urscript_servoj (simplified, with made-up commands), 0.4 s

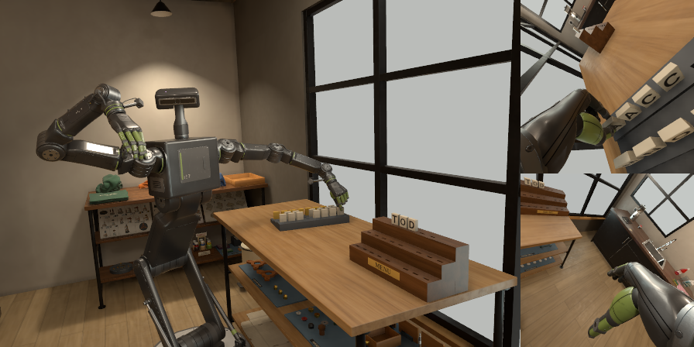R joints 44 111 0 119 112 -87 26, 302 -386 467, 0 0 -100, 100 0 0, 96, tips 15 -12 123, 21 106 124, 4 106 125, -13 107 122, -28 104 102. L joints 48 82 -77 43 156 -53 -107, 392 690 72, 19 17 -97, -82 57 -6, 1, tips 15 -34 124, 17 -56 126, 7 -44 72, -10 -40 64, -21 -39 58. Torso joints 455. Base. Camera 1412 -983 566, -68 72 -15, 73 68 -6
right: servoj([0.7761, 1.9314, -0.0059, 2.0694, 1.9476, -1.5122, 0.4624])
right: rq_move(0)
right: set_thumb([0.015, -0.012, 0.123])
right: set_index([0.021, 0.106, 0.124])
right: set_middle([0.004, 0.106, 0.125])
right: set_ring([-0.013, 0.107, 0.122])
right: set_little([-0.028, 0.104, 0.102])
left: servoj([0.8379, 1.4236, -1.3526, 0.7562, 2.7202, -0.9235, -1.8725])
left: rq_move(253)
left: set_thumb([0.015, -0.034, 0.124])
left: set_index([0.017, -0.056, 0.126])
left: set_middle([0.007, -0.044, 0.072])
left: set_ring([-0.010, -0.040, 0.064])
left: set_little([-0.021, -0.039, 0.058])
set_torso([0.455])
set_base([0.000, 0.000, 0.0000])

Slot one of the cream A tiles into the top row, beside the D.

right: servoj([0.7788, 1.9309, -0.0080, 2.0694, 1.9474, -1.5130, 0.4620])
left: servoj([0.8677, 1.4676, -1.3438, 0.8201, 2.6678, -0.9078, -1.8039])
left: rq_move(255)
left: set_thumb([0.017, -0.049, 0.119])
left: set_index([0.019, -0.042, 0.120])
left: set_middle([0.007, -0.044, 0.067])
left: set_ring([-0.010, -0.040, 0.059])
left: set_little([-0.021, -0.040, 0.054])
set_base([0.000, 0.000, -0.0001])
